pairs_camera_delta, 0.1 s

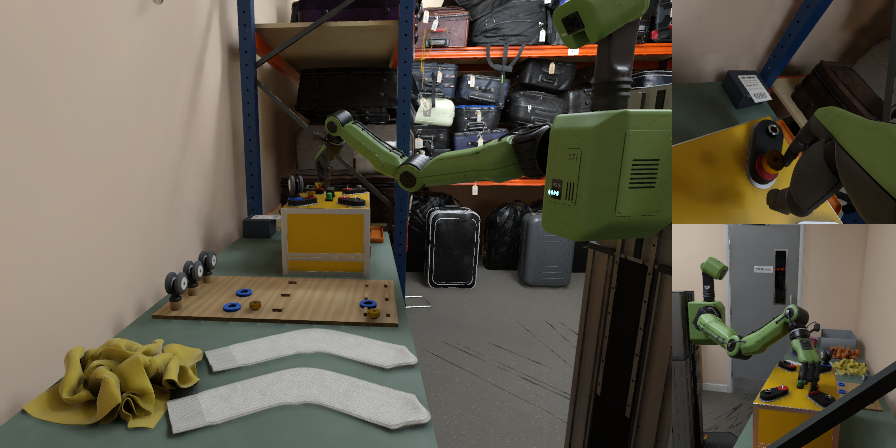R -40 -140 1412, 4 98 22, -41 -18 89, 18, tips 15 25 125, 14 72 126, 6 44 74, -10 40 66. Base. Camera 391, 0 -98 -20

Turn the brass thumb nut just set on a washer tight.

position x=-8 y=-4 z=+16 rotation rx=-0.7 ry=-1.7 rz=+0.6 grip=-3 thumb thumb_x=+0 thumb_y=+0 thumb_z=+0 index index_x=+1 index_y=-8 index_z=-1 middle middle_x=+0 middle_y=+0 middle_z=-1 ring ring_x=+0 ring_y=+0 ring_z=+0
